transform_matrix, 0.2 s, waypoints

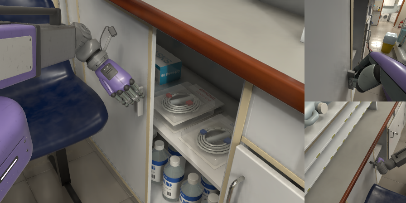R 211 616 599, 43 37 -82, 66 -75 1, 6, tips 15 37 123, 21 59 122, 4 56 124, -12 51 120, -28 57 108. Camera 387 -157 1123, -14 81 -57, 98 19 3
matrix: 0.615 0.660 0.432 0.211 0.544 -0.751 0.374 0.616 0.571 0.005 -0.821 0.599; gripper: 0.006; thumb: 0.015 0.037 0.123; index: 0.021 0.059 0.122; middle: 0.004 0.056 0.124; ring: -0.012 0.051 0.120; little: -0.028 0.057 0.108

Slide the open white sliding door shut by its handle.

matrix: 0.611 0.665 0.428 0.247 0.548 -0.747 0.378 0.580 0.571 0.004 -0.821 0.599; gripper: 0.000; thumb: 0.020 0.075 0.101; index: 0.020 0.044 0.117; middle: 0.005 0.043 0.118; ring: -0.012 0.053 0.120; little: -0.028 0.055 0.108
